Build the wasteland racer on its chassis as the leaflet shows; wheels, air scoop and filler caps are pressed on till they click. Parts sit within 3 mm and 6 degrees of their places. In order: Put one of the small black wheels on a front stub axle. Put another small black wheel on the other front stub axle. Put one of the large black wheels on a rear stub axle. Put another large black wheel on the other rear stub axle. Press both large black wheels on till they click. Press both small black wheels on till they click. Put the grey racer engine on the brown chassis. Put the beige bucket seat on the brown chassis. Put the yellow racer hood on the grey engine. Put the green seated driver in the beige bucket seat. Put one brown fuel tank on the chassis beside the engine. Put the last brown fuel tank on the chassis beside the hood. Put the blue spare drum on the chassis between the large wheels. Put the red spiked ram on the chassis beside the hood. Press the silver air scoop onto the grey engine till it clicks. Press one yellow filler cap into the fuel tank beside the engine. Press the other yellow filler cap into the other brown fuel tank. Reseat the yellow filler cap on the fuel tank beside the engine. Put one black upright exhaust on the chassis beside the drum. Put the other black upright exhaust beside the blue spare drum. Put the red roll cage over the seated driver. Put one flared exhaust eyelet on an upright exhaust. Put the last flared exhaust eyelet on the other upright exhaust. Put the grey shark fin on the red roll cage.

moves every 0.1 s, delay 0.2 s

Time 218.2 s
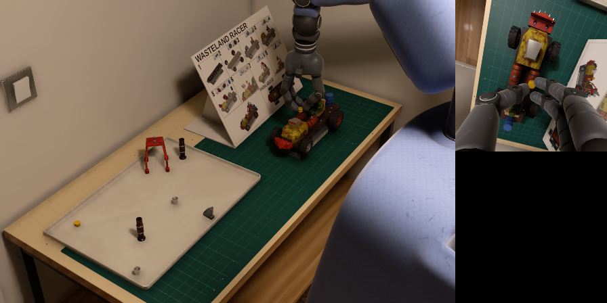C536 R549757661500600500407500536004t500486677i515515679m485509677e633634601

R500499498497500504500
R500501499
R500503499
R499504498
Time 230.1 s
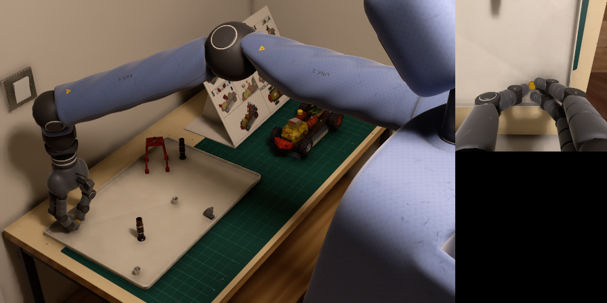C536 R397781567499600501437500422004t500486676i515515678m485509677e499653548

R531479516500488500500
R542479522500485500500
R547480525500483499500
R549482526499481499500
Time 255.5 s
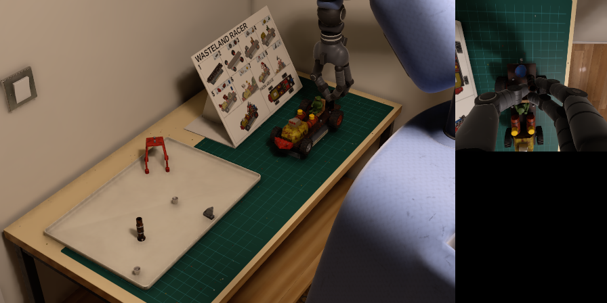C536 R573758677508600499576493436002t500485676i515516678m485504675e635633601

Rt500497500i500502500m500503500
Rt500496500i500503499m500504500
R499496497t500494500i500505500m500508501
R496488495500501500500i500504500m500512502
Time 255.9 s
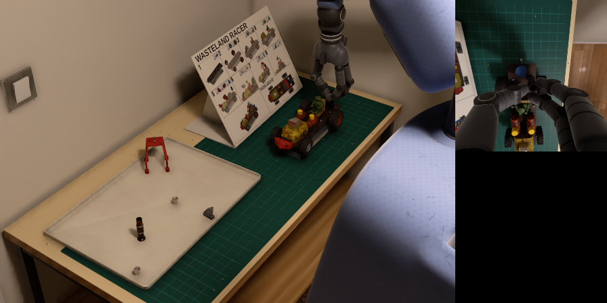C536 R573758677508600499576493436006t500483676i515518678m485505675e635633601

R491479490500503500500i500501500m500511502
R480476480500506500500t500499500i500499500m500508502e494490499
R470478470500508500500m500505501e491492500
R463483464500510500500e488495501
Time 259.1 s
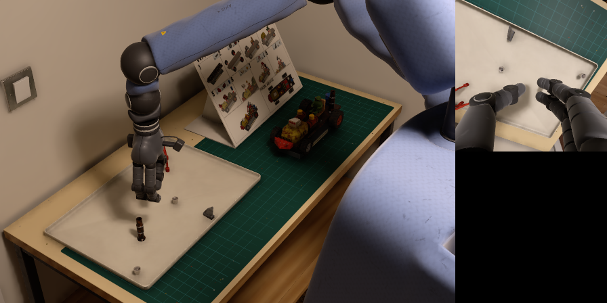C536 R447756561501600500473500404020t500478677i515521678m485520678e546629586

R487512486
R496508494
R499502497
hold
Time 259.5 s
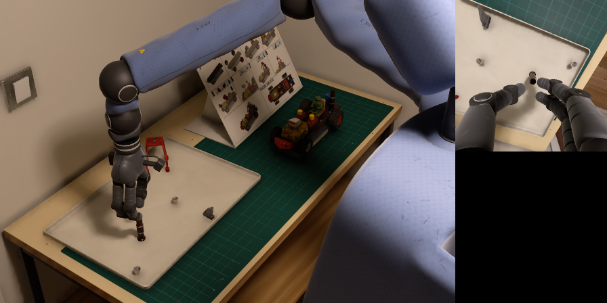C536 R438762553501600500469500405020t500478677i515521678m485520678e535635580

hold
R499499498
hold
hold
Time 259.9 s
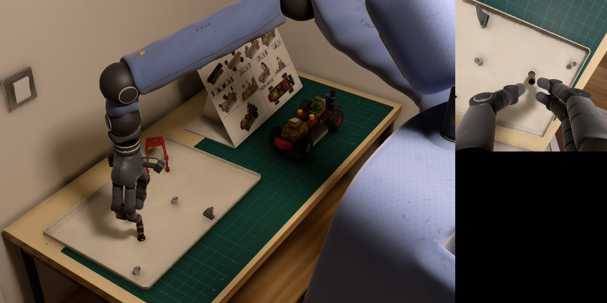C536 R438762553500600500469500405020t500478677i515521678m485520678e535635580

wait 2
R501501499
R502504500
R501508499
R500510499e497507499
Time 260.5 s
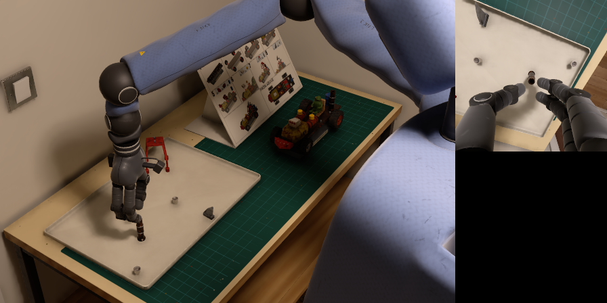C536 R438763553500600500469500405020t500478677i515521678m485520678e535636580

R500511498e496506498
R500510499
R500510499
R500508499
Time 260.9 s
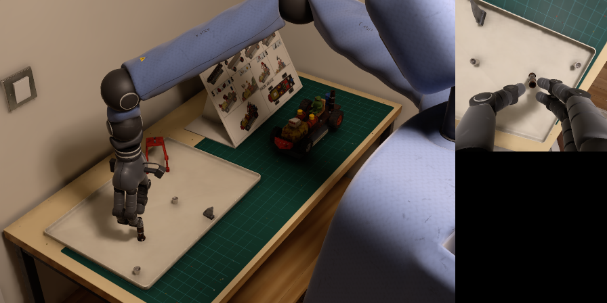C536 R438767553500600500469500405020t500478677i515521678m485520678e534637580

hold
R500500499
hold
hold
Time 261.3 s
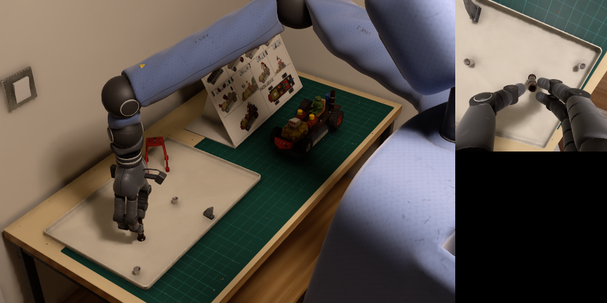C536 R438771553500600500469500405020t500478677i515521678m485520678e534640580

R500500498t500505500i500495500m500495500
hold
Rt500505500i500495500
R500499499t500505500i500494500m500495500
Rt500501500i500499500m500495500
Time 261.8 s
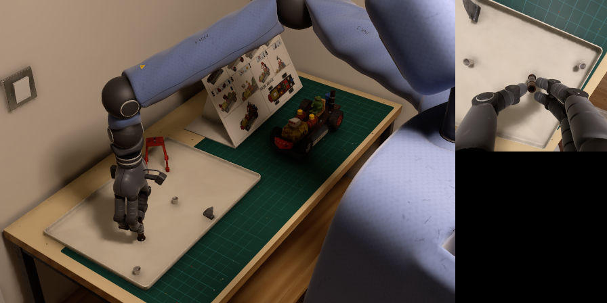C536 R438771553500600500469500405012t500482677i515517678m485516678e534640580

Rt500499500m500495500
Rm500495500
Rm500495500
Rt500503499i500497499m500499500
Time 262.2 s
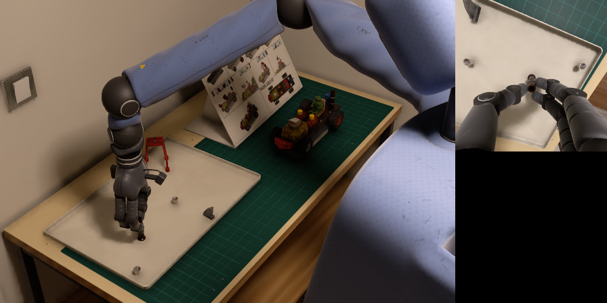C536 R438771553500600500469500405009t500482677i515516679m485511678e534640580

Rt500507498i500494498m500498499
Rt500510496i500492497m500497497
R500498499i500492497
R501497499t500508497i500491497m500497498
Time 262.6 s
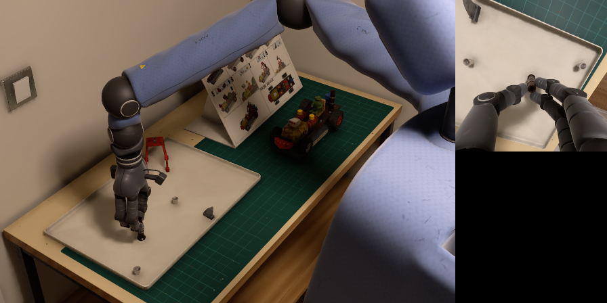C536 R438771553500600500469500405005t500484676i515516679m485508678e534640580

R502492500t500507498i500490497
R504487503501501500500m500499500
R512480512500503500500t500506498i500489496
R521477521500505500500
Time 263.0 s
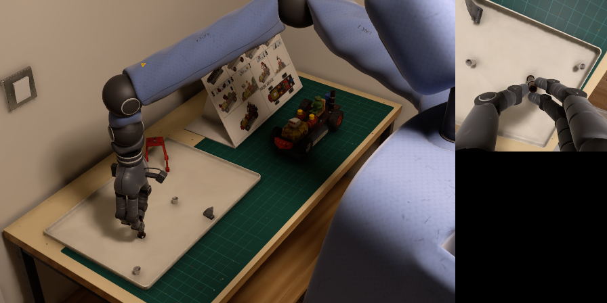C536 R439768554500600501468501405002t500486676i515516679m485505675e535638581

R530476530499507500500
R534476536499508500500e540487520
R536478539499509500500e542487519
R537480538499509500500e541490517
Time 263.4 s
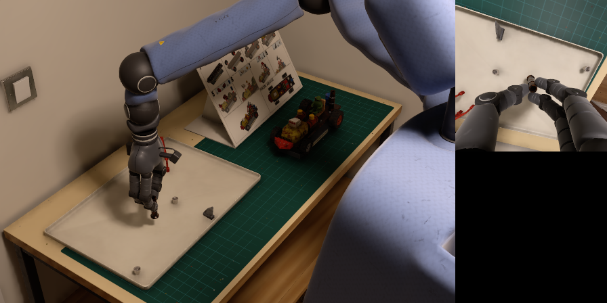C536 R449760564500600500461500408002t500486676i515516679m485504675e545634586

R537482538499508499500e542492516
R537483539500508499500e541493514
R537484540500509500500e542495513
R538484540500509500500e541496511
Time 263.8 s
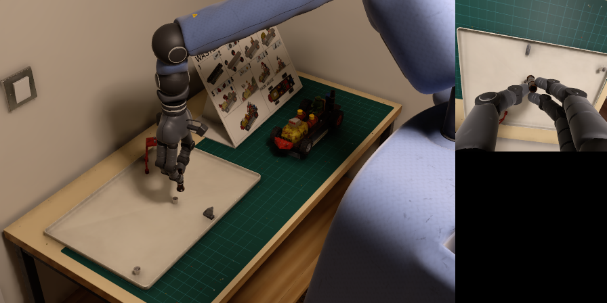C536 R465752581499600499450498413002t500486676i515516679m485504675e564629594

R539485540499509499500e539496509
R538486539499509499500e540497508
R537487540500509500500e538496506
R538488540500508500500
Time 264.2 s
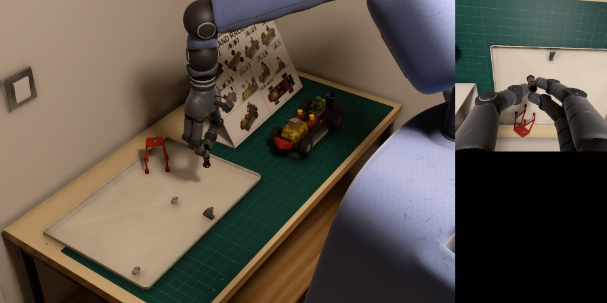C536 R482746598499600498439498421002t500486676i515516679m485504675e583626599

R538488539499508500500
R538488539499508499500e531491501
R539489540500509499500e526483498
R538490540500509499500e526490499
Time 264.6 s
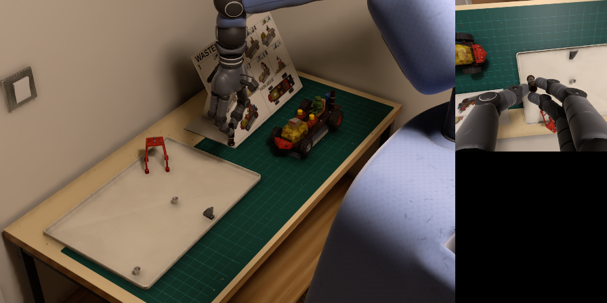C536 R498742616498600496429496429002t500486676i515516679m485504675e601625601

R538491540500509500500e528498500
R539492541500508500500
R539492541500508500500
R539494541500508499500
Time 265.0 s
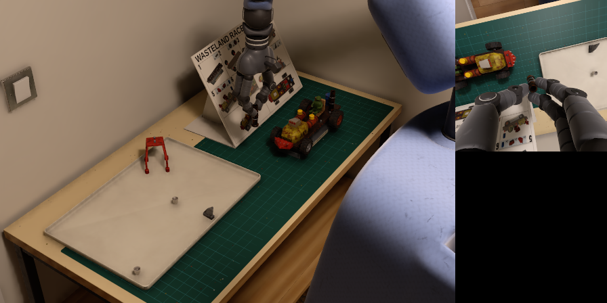C536 R517738636497600496420496440002t500486676i515516679m485504675e616620600

R539496540500508499500e515504500
R539497540500508500500e514504500
R538497540500508500500e512505500
R539499541500508500500e508508501
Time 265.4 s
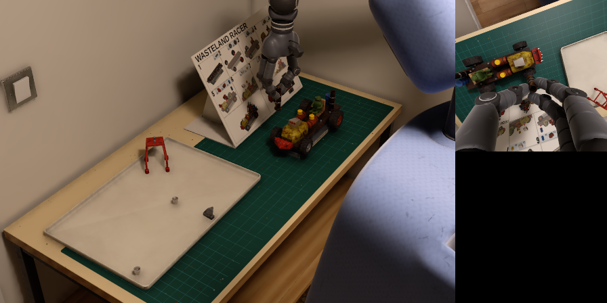C536 R532737652497600495414495449002t500486676i515516679m485504675e623621600

R538502541500508499500e502511502
R538506540501507499500e501511502
R537512539501507499500e496513503
R536517537501506500500e495518504
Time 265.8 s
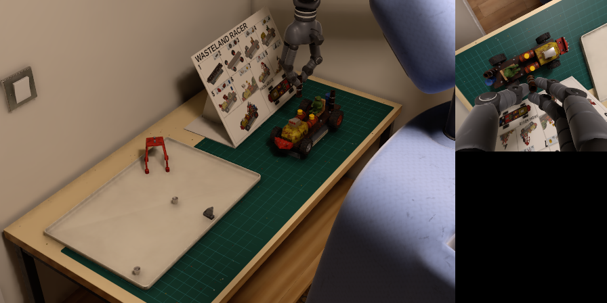C536 R551738672497600494408495460002t500486676i515516679m485504675e629624600

R529524530500504500500e492526505
R523529522
R512527512
R504520504
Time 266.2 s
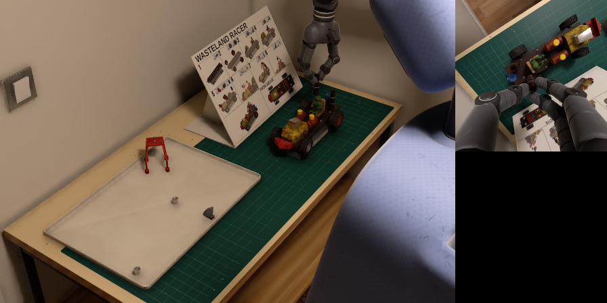C536 R563747684496600494406494466002t500486676i515516679m485504675e628629601

R500510499
R500502498t500505498i500488495
hold
hold
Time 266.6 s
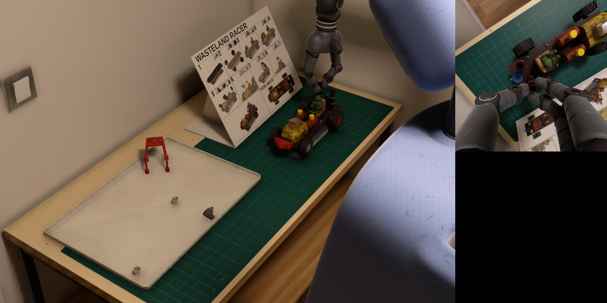C536 R565755687496600494406495466002t500486676i515516679m485504675e626635602

hold
hold
hold
hold
R500500497501501500500
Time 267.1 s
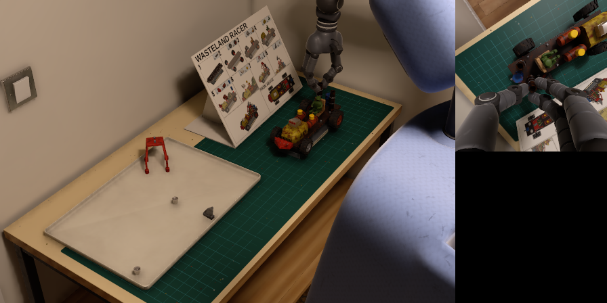C536 R565755687496600495406495466002t500486676i515516678m485504675e627635602

R500502497
R501503498
R500503498
R500503498
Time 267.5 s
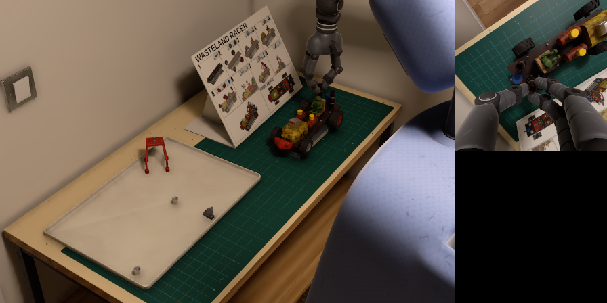C536 R565756687497600495406495466002t500486676i515516678m485504675e627636602

R500502498
R500501498
hold
hold
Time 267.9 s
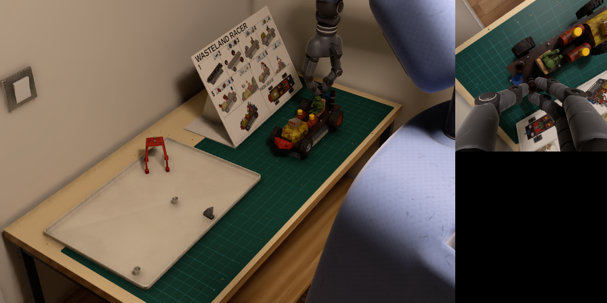C536 R565758687497600495406495467002t500486676i515516678m485504675e627637602

Rt500504499i500491497
Rt500501499i500497499
R500498498t500499500i500501500m500501500
Rt500498500i500502500m500503500
Rt500497500i500503500m500504500
R499496498t500496500i500504500m500505500
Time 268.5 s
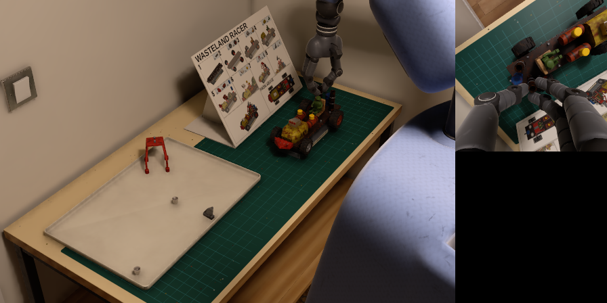C536 R565758687496600495406495467004t500485676i515517679m485504675e627637602

R497487497t500488500i500512499m500517502
R492477494t500481500i500518499m500525502
R480471487501501499500t500481500i500517499m500526502
R466472479501502499500i500511500m500518501
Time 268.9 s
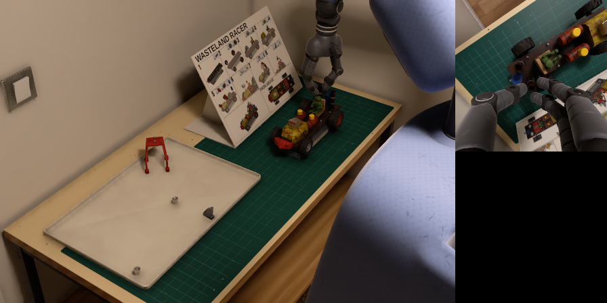C536 R565756686496600495406495467015t500479676i515522678m485511676e627636602

R455477475500503499500e474491501
R451483473500503499500e470492501
R448488473500503499500e468496501
R449491473500503499500m500501500e468501501
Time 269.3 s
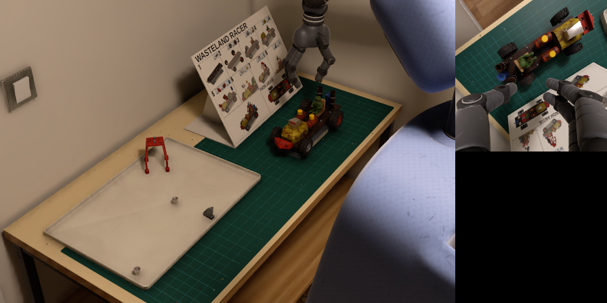C536 R549745678497600496405496470054t500461676i515538678m485537678e622629602

R448494473500503500500e465502501
R448495472501503500500e464502500
R448496472501503500500e463502499
R447498472500503500500
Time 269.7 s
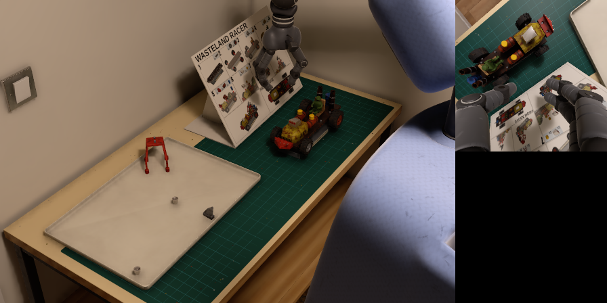C536 R530742669498600497404497474055t500460676i515538678m485538678e612628602

R448499473500503500500
R448502473501502499500e456505495
R447501473501502500500e452496492
R447502473501503500500e450497490
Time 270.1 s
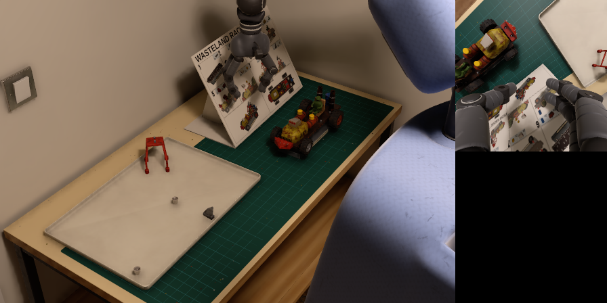C536 R507742658499600498402498478055t500460676i515538678m485538678e597628601

R448502473501503500500e451505490
R449505473500503500500e452511489
R448505474500503500500
R448508474501503500500
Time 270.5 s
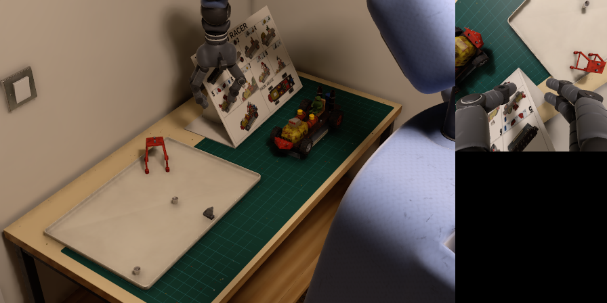C536 R485744648500600499402500482055t500460676i515538678m485538678e578627598

R448509474501502500500
R449510475501502500500
R452513476501502500500e450519478
R458515479e455518478
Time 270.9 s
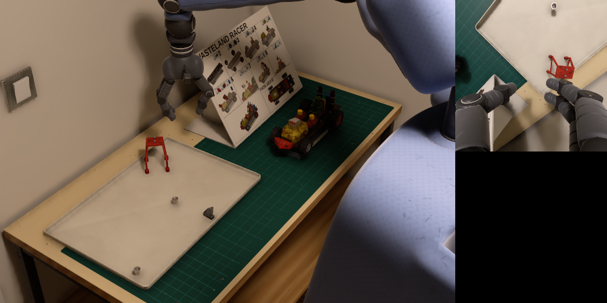C536 R460748637501600499401500486055t500460676i515538678m485538678e552633590

R472516486
R485514493
R495508497
R499503498
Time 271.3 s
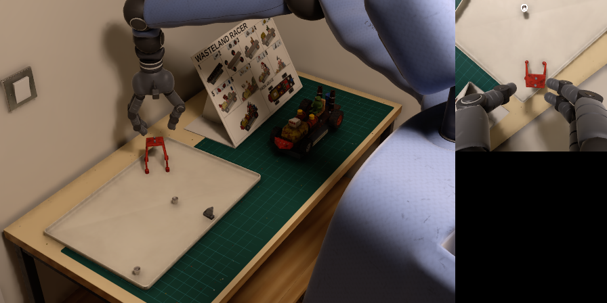C536 R445754630501600500401501488055t500460676i515538678m485538678e540638584

R500499499
hold
hold
hold
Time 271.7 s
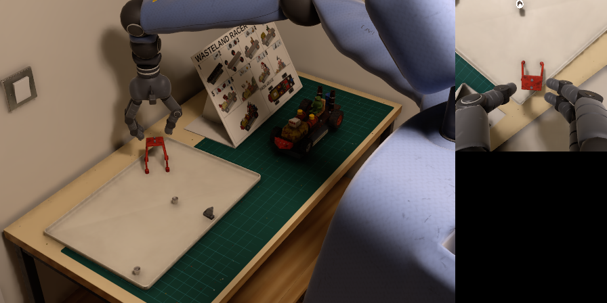C536 R443757630501600500401501488055t500460676i515538678m485538678e538640583

hold
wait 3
R501498498
hold
hold
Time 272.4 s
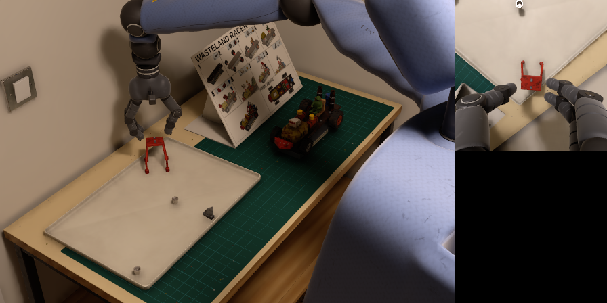C536 R443757630500600500401500488055t500460676i515538678m485538678e539640583

hold
R500501497
R501504496500501500500
R501507497
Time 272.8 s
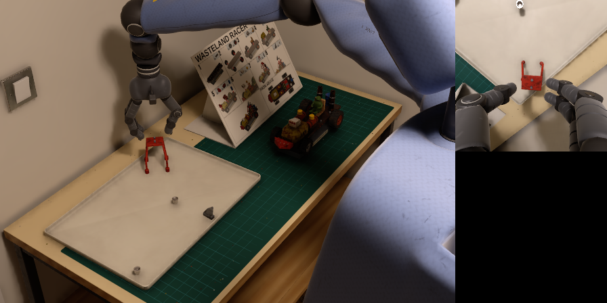C536 R443757630500600500401500488055t500460676i515538678m485538678e539640583

R501509498
R500510498
R500510498
R500510498
